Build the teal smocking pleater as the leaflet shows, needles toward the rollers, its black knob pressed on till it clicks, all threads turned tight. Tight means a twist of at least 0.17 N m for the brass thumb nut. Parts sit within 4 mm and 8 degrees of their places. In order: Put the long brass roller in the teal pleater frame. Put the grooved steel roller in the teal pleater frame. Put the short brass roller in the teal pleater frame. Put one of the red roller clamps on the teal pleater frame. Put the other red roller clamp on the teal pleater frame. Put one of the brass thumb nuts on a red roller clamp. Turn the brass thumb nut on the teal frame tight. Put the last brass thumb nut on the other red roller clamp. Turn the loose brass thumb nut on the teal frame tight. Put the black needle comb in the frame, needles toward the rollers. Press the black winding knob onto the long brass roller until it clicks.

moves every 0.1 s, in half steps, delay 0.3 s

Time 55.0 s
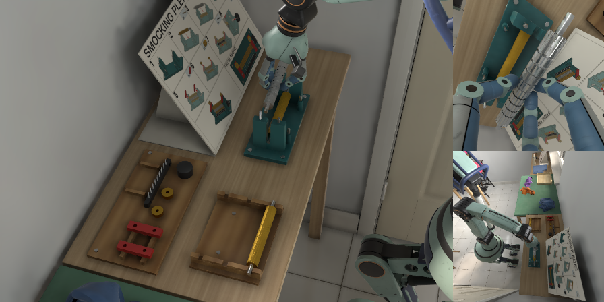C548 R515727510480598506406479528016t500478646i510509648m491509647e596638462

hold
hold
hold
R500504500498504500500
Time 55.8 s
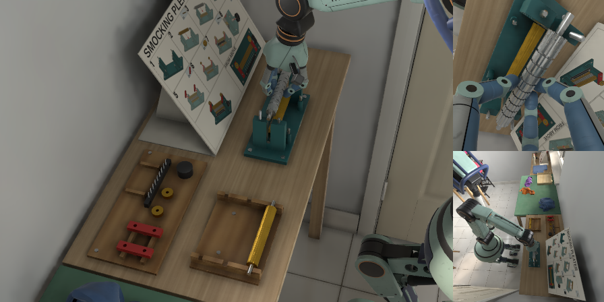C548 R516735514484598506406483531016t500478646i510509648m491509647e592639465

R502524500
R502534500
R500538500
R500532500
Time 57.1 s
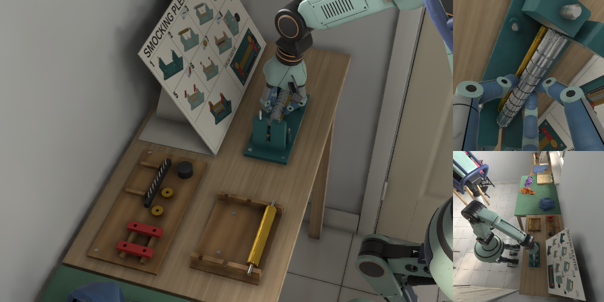C548 R516748514483598505407483532018t500476646i511509648m491510647e587642468

Rt500504501i510504500m488503501
Rt500504501i507502500
hold
hold
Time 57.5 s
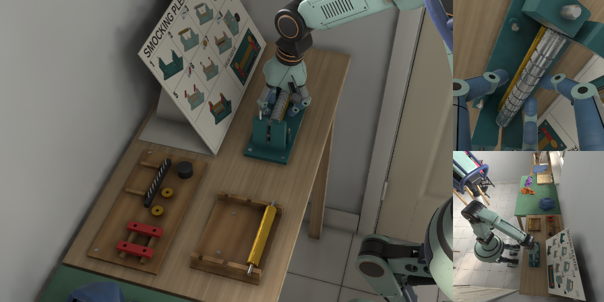C548 R516749514484598505407483532041t500464645i521515647m481515645e587642468

R500484500t500501500i496497499m502498500
R500466500t500507498i489493496m510494497
R500448500t500503500i495497499m504497499
R500436500t500509498i491494496m510494496
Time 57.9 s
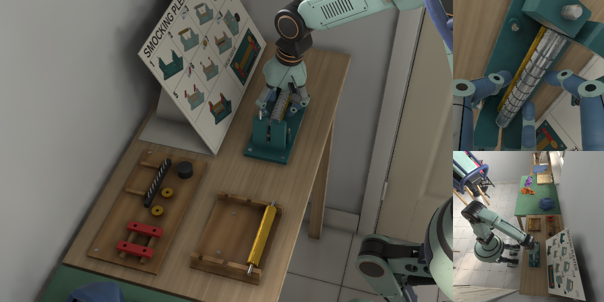C548 R516749514484598505407483532048t500468646i527517647m473516647e586642468

R500432496500500502500t500498501i505503501m496502501
R497436488i506503502m495503502
R493456456501498510500
R489478423503496516500
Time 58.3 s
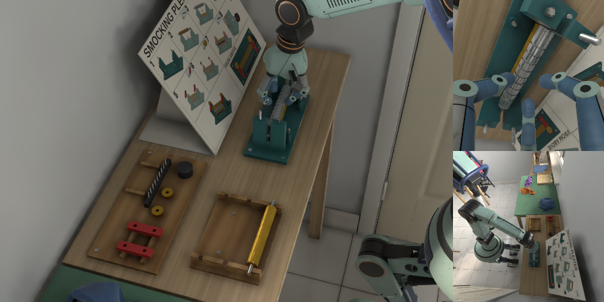C548 R516738514483598506407483532033t500473646i520512645m479512645e590640466

R489490400503496520500
R489496397503496522500
R487500395503496520500
R485502395501496516500
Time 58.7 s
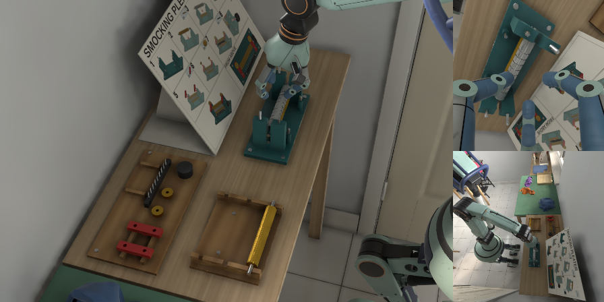C548 R514729505477597507408476530042t500471646i525514647m475515647e599637460

R485504395499496510500
R485506395
R485508395498498496500
R483510395497498490500
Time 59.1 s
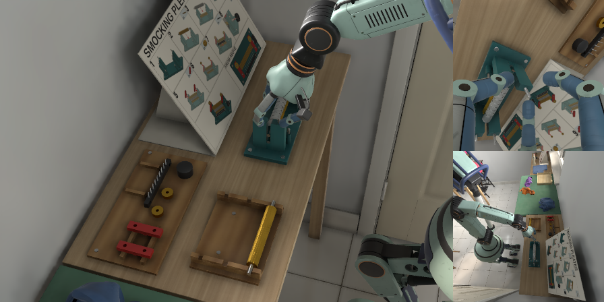C548 R511728482463593509411462527042t500470646i525515647m475515647e611636457

R481512397497500484500
R481514397495502480500
R481516397494502476500
R483520401494502474500
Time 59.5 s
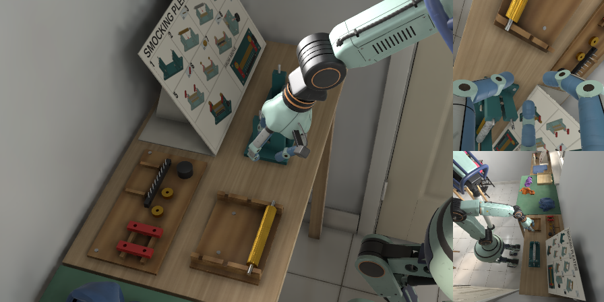C548 R508729460464593508411464526042t500470646i525515647m475515647e609636462

R487536421495502480500
R490550447497500486500
R496548474
R499540490498500498500
